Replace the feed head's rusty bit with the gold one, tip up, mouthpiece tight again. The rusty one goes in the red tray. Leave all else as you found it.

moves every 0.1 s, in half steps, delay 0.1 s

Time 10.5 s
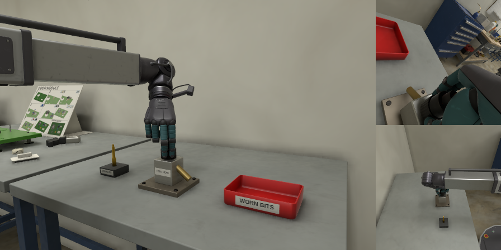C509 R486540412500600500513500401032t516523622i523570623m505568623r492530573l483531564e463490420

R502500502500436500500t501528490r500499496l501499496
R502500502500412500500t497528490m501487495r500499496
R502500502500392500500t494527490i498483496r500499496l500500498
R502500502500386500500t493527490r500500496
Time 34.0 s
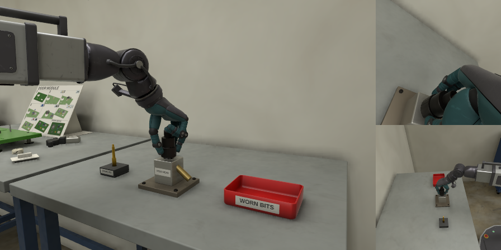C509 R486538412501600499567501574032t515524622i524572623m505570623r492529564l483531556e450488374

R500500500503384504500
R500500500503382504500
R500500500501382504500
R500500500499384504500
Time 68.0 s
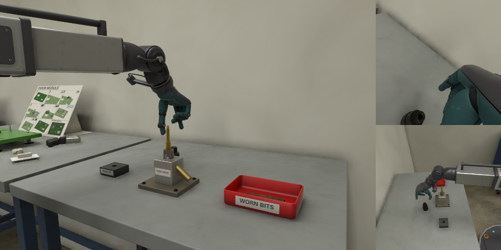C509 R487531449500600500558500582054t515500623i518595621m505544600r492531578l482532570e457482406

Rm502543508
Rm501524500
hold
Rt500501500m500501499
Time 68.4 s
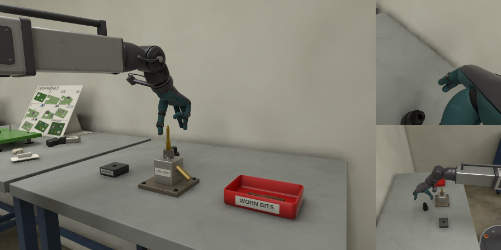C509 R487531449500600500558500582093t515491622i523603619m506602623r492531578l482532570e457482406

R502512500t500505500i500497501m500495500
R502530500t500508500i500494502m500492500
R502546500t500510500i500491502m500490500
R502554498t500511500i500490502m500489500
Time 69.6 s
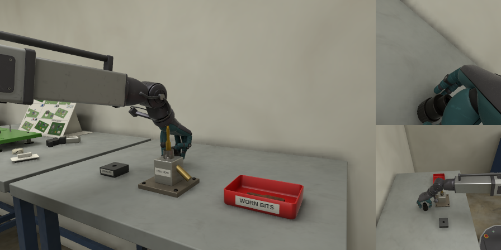C509 R487555449500600500558500582050t515516622i523581623m506579623r492531578l482532570e457503406

R500514500t500502500i500495500m500495500
Rt500504500i500495500m500495500
Rt500504500i500495500m500496500
Rt500503500i500495500m500495500
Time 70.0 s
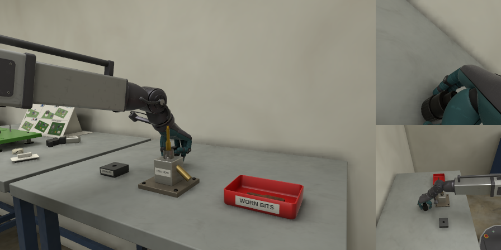C509 R487558449500600499558501582041t515517622i523574623m506573623r492531578l482532570e457505406

Rt500504500i500495500m500501500
Rt500505500i500495500m500501500
Rt500505500i500499500
Rt500505499i500496499m500496499
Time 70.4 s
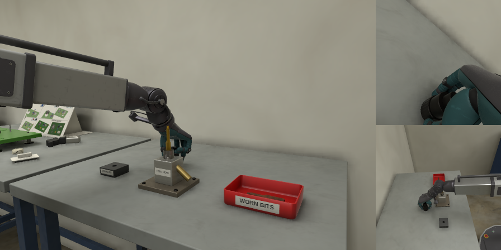C509 R487558449500600499558501582036t515521622i524570623m506573623r492531578l482532570e457505406

Rt501511497i499492498m500493498r500499496l501500498
Rt501518495i499488498m500489497l502499496
Rt502520494r500499496
R502488500t501515496i499491498m500493498r500499496l502499496
R502472500r500499496l501499496
R502444502t501516496i498491498r500499496l501499496
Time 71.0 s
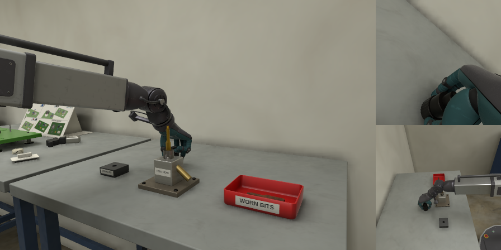C509 R487556449500600499558501582033t515522622i524569623m506570623r492530573l483531565e457503406

R502414502r500499496l501499496
R500392500t502519494i498490498m500491497r500499496l501500497
R500382500t502521494i499488498m500490497r500499496
R501384492500494500500t502522493r500499496l500501498
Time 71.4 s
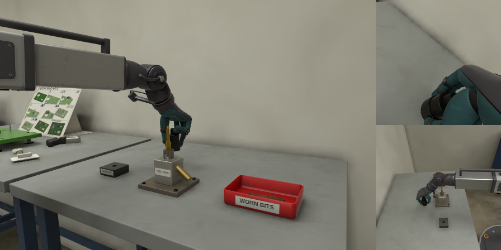C509 R487540449500600499558501582033t515522622i523569623m506570623r492529570l484530560e457490406

R502392475500486500500i499487497r500500496
R501416449500472502500l500501498
R500440421500458502500
R499466403500448500500m499489496r500500497
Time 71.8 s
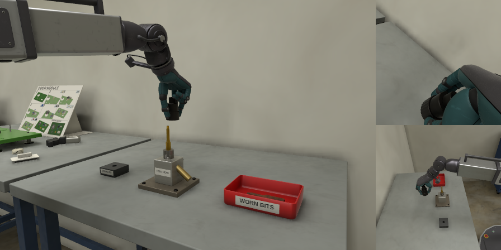C509 R487517443500600499548500588032t515522622i524569623m507570623r492528566l483531557e459470400

R498486395500442502500
R499498403500446502500
R500504419500452502500
R500516443498454502500
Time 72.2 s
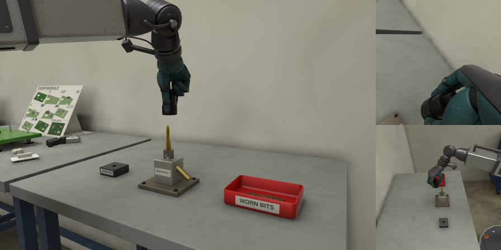C509 R486513421501600500509500600032t515522622i524568623m506570623r492528564l483531556e467467379

R500530467498454502500
R502546486498450502500
R501560496498444502500
R500558500498446500500
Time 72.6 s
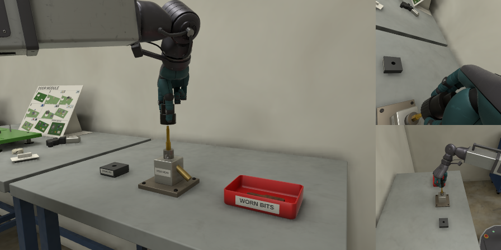C509 R486521412501600500468500595032t515522622i524568623m506570622r492528564l483531556e478475375

R500544500500458500500
R500524500500476502500
R500510502
R500500502498498500500t503522493
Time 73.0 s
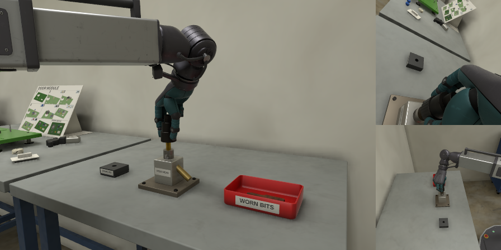C509 R486529412500600500444500583032t515522622i524568623m506570622r492528564l483531556e483480378

hold
hold
R500500500500490500500
R500502500500474500500
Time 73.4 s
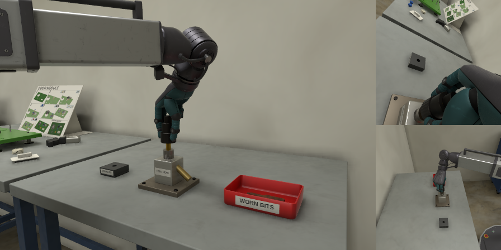C509 R486529412500600500444500583032t516522622i524568623m506570622r492528564l483531556e483480379

R500504502500466500500
R500508502500462500500
R500510500500462500500
R500510500500464502500
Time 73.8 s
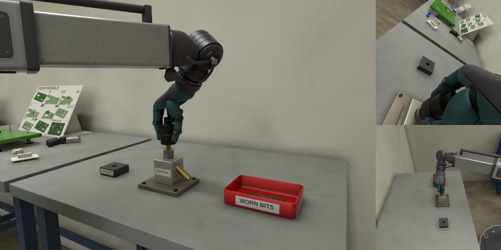C509 R486530412501600500425501567032t516522622i524568623m506570622r492528564l483531556e487481383

R500510500498462502500
R500510500498462500500
R500508500500462500500
R500508500500462500500
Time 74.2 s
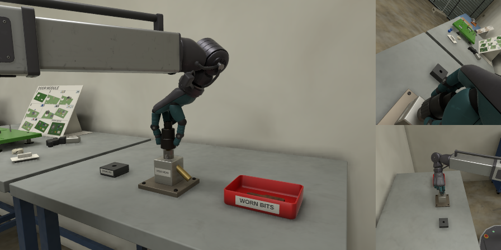C509 R486533412500600500409500542032t516522622i524568623m506570622r492528564l483531556e491484390

R500508500500470500500
R500508500500480500500
R500510502498488500500
R500510502
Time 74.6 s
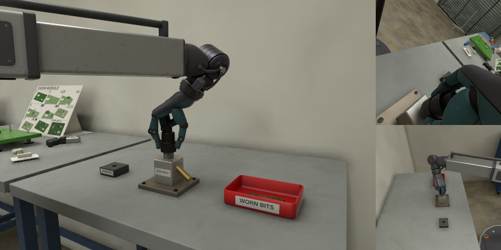C509 R486535412501600501402500520032t516522622i524568623m506570622r492528564l483531556e493486395

R500510500
R500510500
R500510500
R500508500
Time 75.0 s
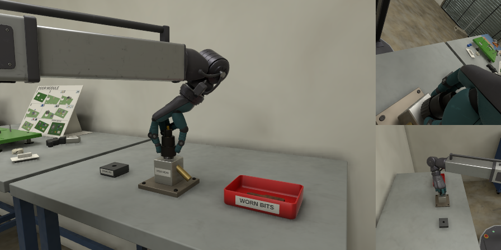C509 R486538412500600500402500518032t516522622i524568623m506570622r492528564l483531556e493488397

R500498502t503522493i497488497m500491497
hold
hold
hold
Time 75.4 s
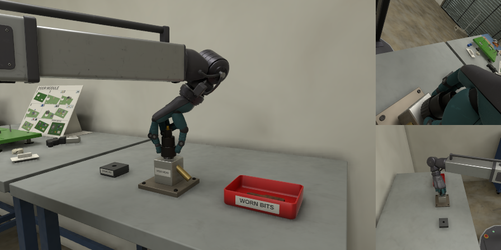C509 R486538412500600500402501518032t516522622i523569623m507570622r492528564l483531556e493488397

hold
hold
R500498500500512500500
R500498500502526502500
R500500500502544502500
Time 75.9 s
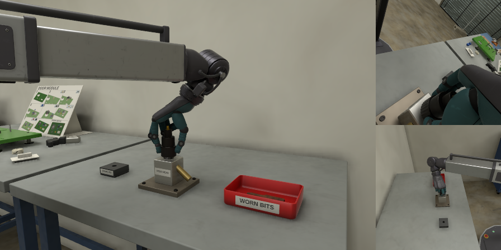C509 R486538412500600500403500525032t516522622i523569623m507570622r492528564l483531556e493488394

R500500500500560500500
R500500500500582498500
R500500500500602498500
R500500500500612500500
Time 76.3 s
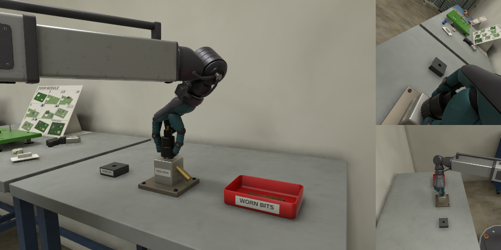C509 R486538412500600500422500563032t516522622i523569623m507570622r492528564l483531556e488488385

R500500500502612500500
R500500500502610498500
R500500498499612496500
R500500498499612496500
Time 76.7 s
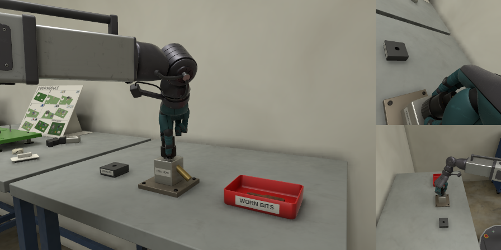C509 R486538412499600500496500600032t515522622i523569623m507570622r492528564l483531556e470488372

R498500498499610496500
R498498498500608498500
R498498500500606498500t503520494i499485497m499488497
R498500500497608496500
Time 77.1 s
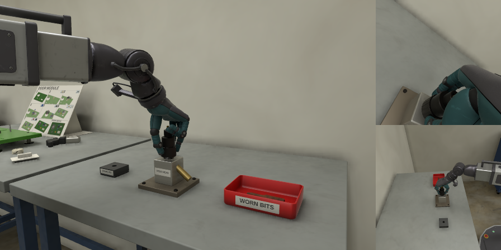C509 R486538412499600500572501569032t515524621i523570623m507572623r492528564l483531556e449488374

R498498500497610496500
R500498500498612498500
R500500500496612499500
R500498500496612499500
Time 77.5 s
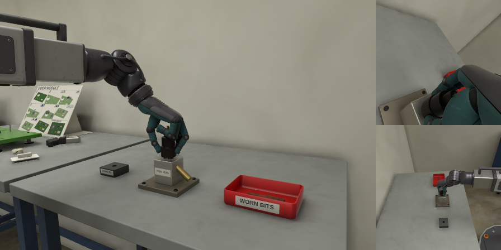C509 R486538412499600501598501482032t516524622i524570623m506571623r492528564l483531556e442488397

R500498500498612498500
R500498500498612500500
R498500502496610503500t500516495i498488498m500491497
R498500502496598503500t500506498i499496499m500497499r500500499
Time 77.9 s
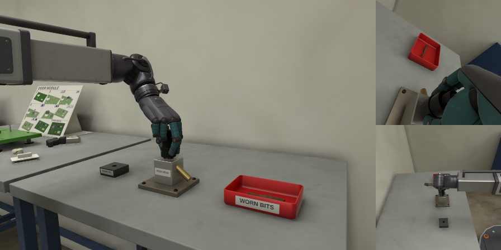C509 R486538412500600501551501414032t517523622i524570623m506571623r492528564l483531556e455488416

R500500500498576502500t499500500i500501500m500501500r499500500
R500500500498532502500t500499500r499500500
R500500502498482502500i500501500m500501500r500500499
R500500500500434500500t501500500i500501500m500501500r501500500
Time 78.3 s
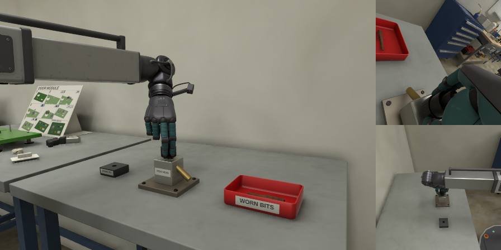C509 R486538412500600500511500401036t517522622i524572623m506572623r492528565l483531556e463488420

R500500500500400500500t500498500i500502500m500503500
R500498500500386500500t499494500i500506500m500506500r500500503l500500502
R500498500500382500500t498495500m500504500r499501506l500499506
R500500500500382500500t498497500i499503500l499500506
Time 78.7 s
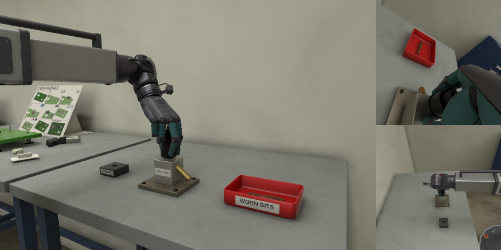C509 R486538412499600500570501428041t517520622i524575623m506576623r493528566l483531557e449488410

R500500500502384500500l499501509
R502500500502384500500r499502505
R502498500502384500500r499502505
R502498500504388499500r500501503
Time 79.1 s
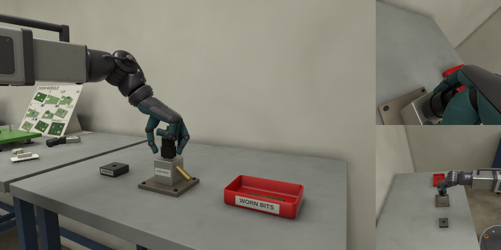C509 R485539412499600498600501509047t515516622i523578623m506578623r492530573l482531566e442488389

R504498497504392499500r500501503l500501502
R504500497504392499500l500501502
R504500499504390501500
R504500501502388502500l501500502
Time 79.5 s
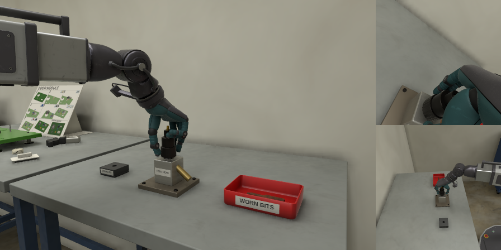C509 R485539412500600499559501581047t515516622i523578623m506578623r491532577l482532569e452488373

R504498501502384502500
R504500501503384504500
R504500501501382504500l500500501
R504500501500384502500
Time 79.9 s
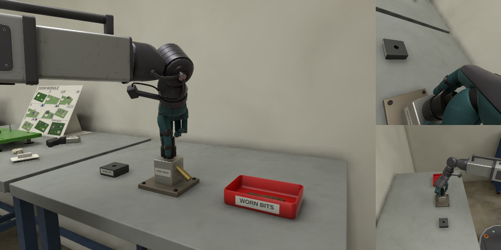C509 R485538412501600500477501597047t515516622i523578623m506578623r491532578l482532570e474488373

R502498502500384502500m500499500
R502500502499394504500t500503500i500496500m500495500
R504500501499408504500t500504500i500495500m500494500
R502500502498434502500t500504500i500494500m500494500
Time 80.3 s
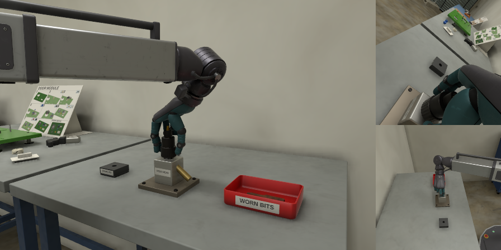C509 R486538412501600501411501546045t515517622i523577623m506576623r491532578l482532570e491488389

R502498502498460502500t500504500i500493500m500494500
R502498502498478502500t500503500i500492500m500494500
Rt500504500i500497499m500499499
Rt500504499i500493499m500496498
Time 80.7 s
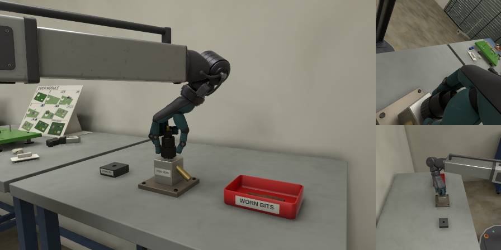C509 R486538412500600501401499512035t515521622i524572624m506570624r491532578l482532570e494489398

Rt501513497i499489498m500492497r500499496l501500497
Rt501521494i498485497m500487496l502499496
R502500500500518498500t502522493i498484497m500487496r500499496
R502500500500546498500r500499496l502499496
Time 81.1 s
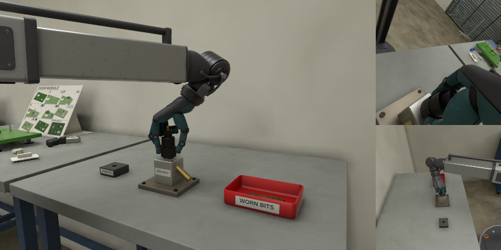C509 R486538412500600500401500514032t515523622i524570623m506569623r491531575l483531567e494489398

R502500500500576500500r500499496l501499496
R502502498500602500500r500499496l501499496
R502502498500614498500m499488496r500499496l501500496
R502500498502616498500t504522493r500499496l501500497
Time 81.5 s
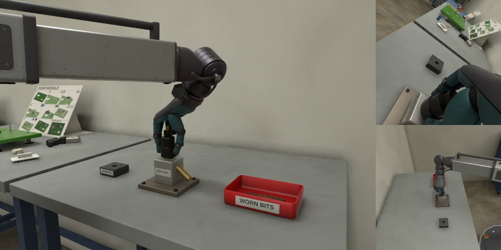C509 R486538412500600500428500570032t514522622i524569623m507569623r492530571l483530562e489488385

R500500498502616498500t505522493r500499496l501500497
R500500500500618498500r500499496l500500498
R500500500500616498500
R500500498499616496500t506522493r500500496l500501499
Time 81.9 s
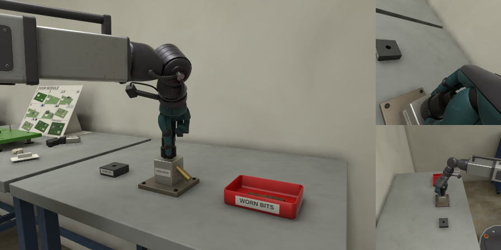C509 R486538412499600499509501600032t514522622i524569623m506569623r492529567l483530558e470488372

R498500498499614496500
R498500500499608496500
R498500500499608496500
R498500502500610498500
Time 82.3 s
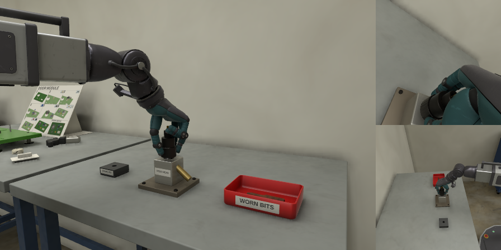C509 R486539412499600499581501559032t515523622i524570623m506569623r492529565l483531557e449488375

R498500502500612498500
R498500502497614496500
R499500504498616498500
R501500504498616498500
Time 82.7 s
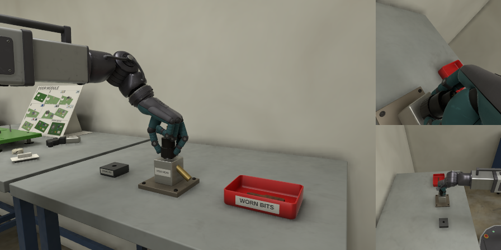C509 R486539412500600501595501467032t516523622i524570623m506569623r492529565l483531557e443488398

R501500504498618498500
R501500504498616500500
R503500506498610500500t502513497i498491499m500493498
R503500504498592500500t500502500i500498500m500499500r500500499
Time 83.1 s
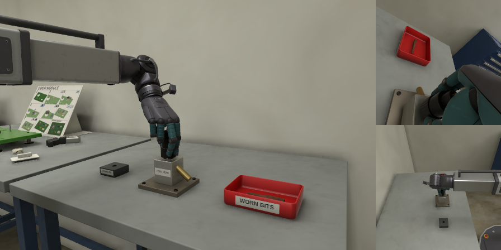C509 R486539412500600500536500407032t515523622i524570624m506569623r492529565l483531557e456489417

R503500504498560502500t500499500i500500499m500500499r499500500l500500499
R503500504498512502500t501499500i500500499m500500499r499500500l500500499
R502500502500464502500t501499500i500501500m500500499r501500500l500500501
R502500502500420502500t501499500r501500500l500500501
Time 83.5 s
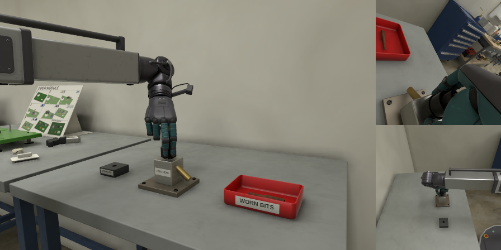C509 R486539412500600500518500402036t515521622i525572623m506572623r491529565l483531556e462489421

R500500502500394500500t500496500i500503500m500503500
R500500500502386500500t500494500i499508500m500507500r499500503l500499504
R500498500502384500500t500496500i499506499m500507500r499499505l500500504
R500498500502384500500t500499500m500503500r499502509l500501509
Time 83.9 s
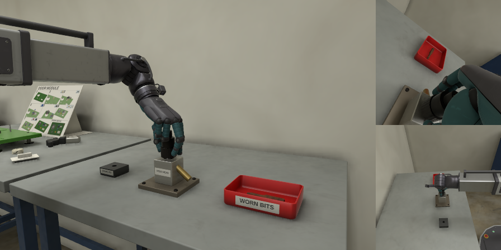C509 R486539412499600499583501444046t515517622i524578624m506577623r492529567l483530559e447489408

R500500498502382500500l500501506
R500500498502384500500i500499500r500502505l500500506
R502500498504386499500r500501503l500500504
R502500498504390499500l500501504
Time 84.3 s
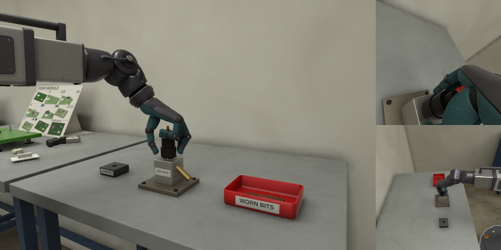C509 R486539412499600498592501539047t515516622i524578623m506578623r491531576l482531567e444488382

R504500499504394501500r500501502
R504500499502392502500l500501502
R504500499502390502500l500501502
R502500502503388504500
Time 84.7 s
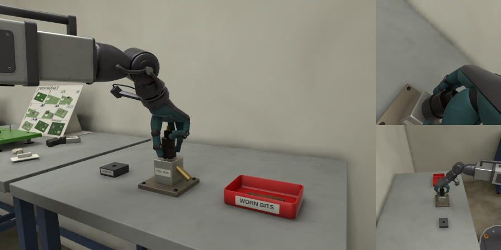C509 R486539412501600498543501590047t515516622i524578623m506578623r491532578l482532569e454488372

R502498502503384504500
R504498501503384504500
R504500499501386506500
R502500500501384504500
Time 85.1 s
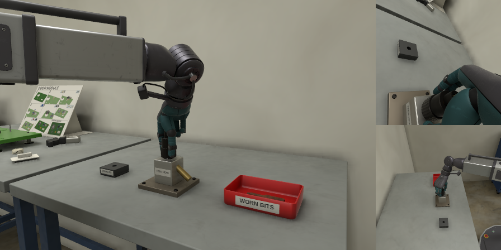C509 R486539412502600500458501591047t515516622i524578623m506578623r491532579l482532570e476488374

R502498502501386504500t500501500i500498500m500498500
R502498502499400504500t500504500i500495500m500495500
R502500502497420505500m500495500
R500500502498444502500t500504500i500496500m500495500
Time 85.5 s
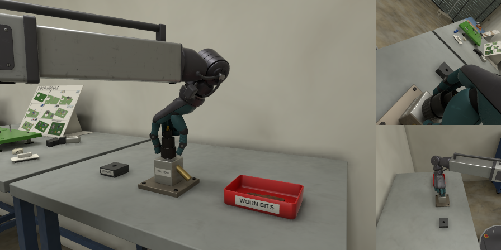C509 R486539412501600501406500534041t515519622i524575623m506575623r491532579l482532570e492489390

R500500502498468502500t500504500i500496500m500495500
R500498500498486502500i500496500m500499500
R502500500t500504500i500496500m500501500
Rt500505499i500498500m500496499r500499499
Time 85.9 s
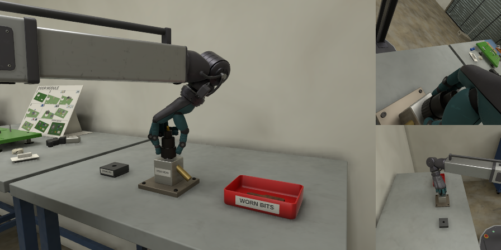C509 R486539412500600501401500512036t516522622i524571623m506573623r491532579l482532570e494489397

Rt501513496i499494499m500490497r500499496l501499497
R500500502500504500500t501515496i499492499m500489497l501499496
R500500502500528498500r500499496l502499496
R500500500500558498500t501516496i499491499m500488497r500499496l502499496
R502500500500588500500i499491498r500499496l501499496
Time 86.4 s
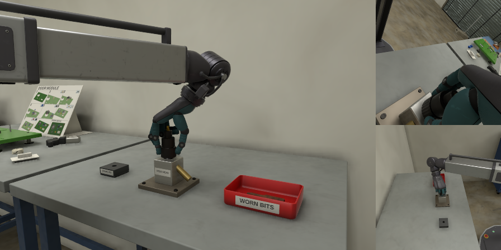C509 R486539412500600501402500521033t516524622i524570623m507572623r492531575l483531566e493489395

R502500500500608500500t501519494i499490498m499488496r500499496l501499496
R502500500500614498500t502521493i498489497m499486495r500499496l501500496
R502500500500616498500t502522493r500499496
R502500500502616498500i498488498r500499496l500500498
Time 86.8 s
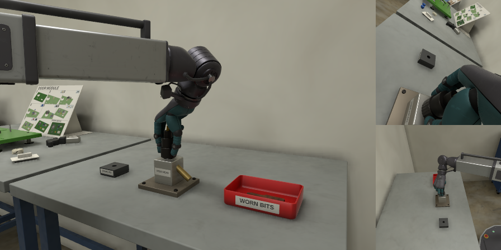C509 R486539412500600500444500583032t516524622i524570623m506571623r492529571l484530561e483489378

R502500500502614498500r500499496l500500498
R502500498499616496500r500500496
R502500498499616496500
R502500500499610496500r500500497l500501499
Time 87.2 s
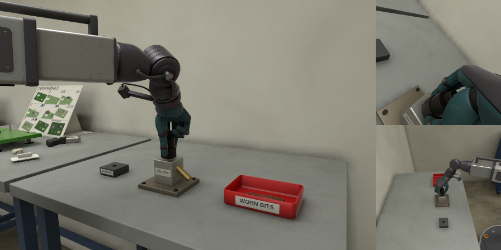C509 R486539412499600500529501596032t516524622i524570623m507571623r492528567l484530558e461488371

R502500500497606496500
R502500498498608498500
R502500498498610498500t500522493i498488497r500501497
R502500500497610496500
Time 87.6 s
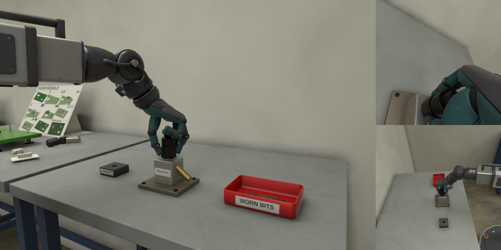C509 R486539412499600500591501543032t517524622i524570623m507571623r492528565l483531556e445488380

R502500500495614497500
R502498498496616499500
R502498498498616498500
R502500498498616498500
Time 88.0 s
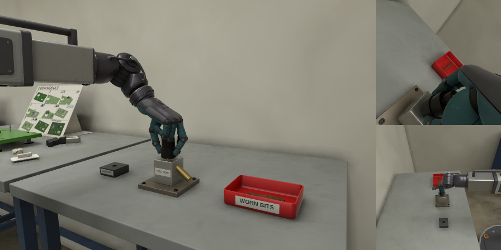C509 R486539412500600500591501459032t517524622i524570623m507571623r492529564l483531556e443489401

R502498498498614500500t499520493i499490498m499488496
R502498500498602500500t499510498i499496500m500495499r500500499
R502498500498582502500t501500500i500501500m500501500r500500501l501500500
Rt501500500r499500500l500500499
